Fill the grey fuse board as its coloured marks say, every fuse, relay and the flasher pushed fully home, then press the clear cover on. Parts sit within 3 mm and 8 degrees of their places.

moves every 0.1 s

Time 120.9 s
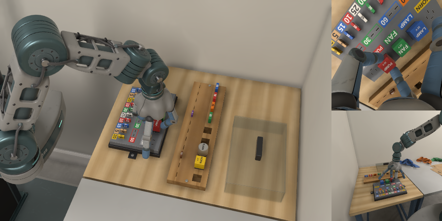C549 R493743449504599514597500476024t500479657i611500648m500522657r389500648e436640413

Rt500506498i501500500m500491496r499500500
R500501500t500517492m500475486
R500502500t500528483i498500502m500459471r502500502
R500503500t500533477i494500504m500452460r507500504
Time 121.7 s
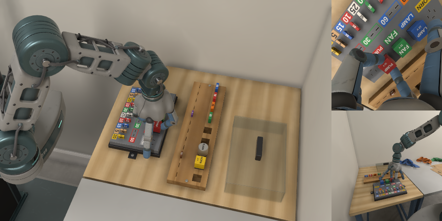C549 R493744449504599515597500476020t500482655i605500653m500521657r398500654e437640413

R499511500i496500502r503500502
R499512500t500531478r503500501
R499513500
Ri497500501r501500500
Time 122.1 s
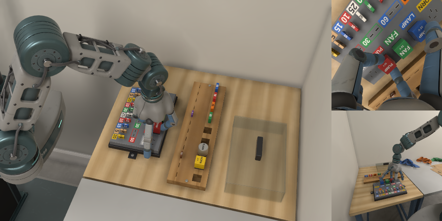C549 R493745449504599515597499476020t500481655i601500654m500521656r401500655e438640414

Ri497500501m500453460r501500501
hold
Ri498500501
Rt500525485m500461472r501500500
R499504499t500509496i501500500m500485493r500500499
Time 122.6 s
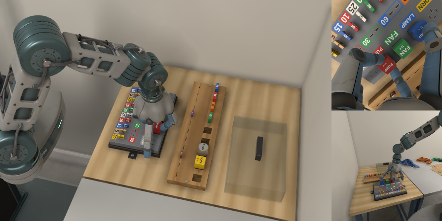C549 R493745449505599515597499476020t500481655i598500656m500521656r402500656e437640414

R499500499t500499500m500501500
R500499500t500497500m500503500r499500500
R500499500t500495500m500504500r499500500
hold
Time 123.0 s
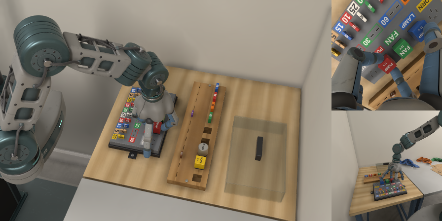C549 R493745449504599515597500476027t500478655i599500655m500524657r402500655e437640414

R500498500t500498500
R500496500t500498501i510500494m500502500r490500494
R500493500t500497501i514500491m500503500r485500491
R500489500t500496502i515500491m500503501r483500489
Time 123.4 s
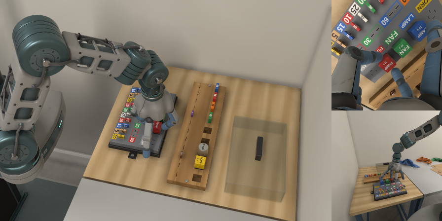C549 R493743449504599515597500476034t500474656i607500651m500527657r394500651e437640413

R502487498i515500489r484500489
R512488489499500500500t500498501i511500491r489500491
R526492477497499501500i508500493r493500494
R543496462494500502500t500499500r496500497
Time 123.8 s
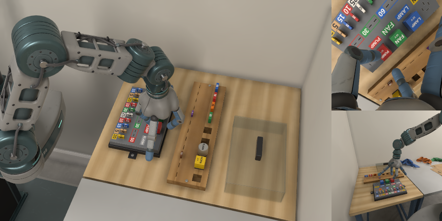C549 R498738444503599513597500476039t500471657i622500640m500529658r378500640e438640412

R554500451492500502500
R556504449492500502500
R551508454493500501500r499500499
R534514469495500500500
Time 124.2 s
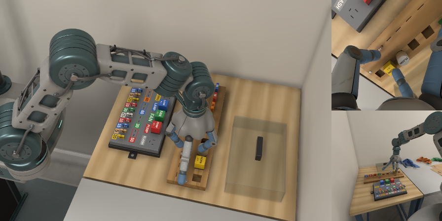C549 R518739426500600504597501476039t500471657i624500639m500529658r377500639e455647411

R517519485497500500500
R505517495
R502513499
R500507500
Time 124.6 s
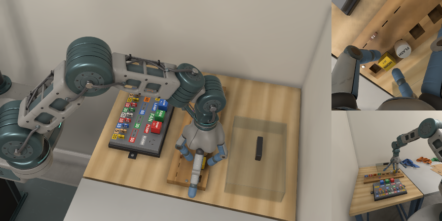C549 R525747419499600500597501476039t500471657i624500638m500529658r376500638e460652411

hold
hold
hold
Rt500505500m500495500
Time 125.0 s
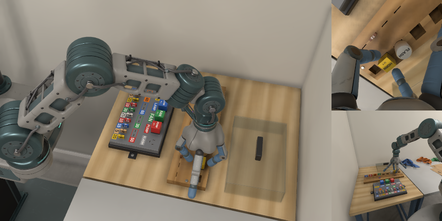C549 R525747419500600500597500476039t500471657i624500638m500529658r376500638e460652411

hold
Rt500505500m500495500
Rt500505500m500495500
Rt500505500m500495500
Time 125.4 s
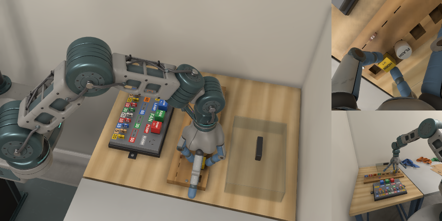C549 R525747419500600500597500476026t500478658i624500638m500523658r376500638e460652411

Rt500505500m500494500
Rt500501499m500497498
Rt500502498i498500502m500495497r502500502
R500498500i496500504r504500504
R500487500t500505499i495500504m500493498r505500504
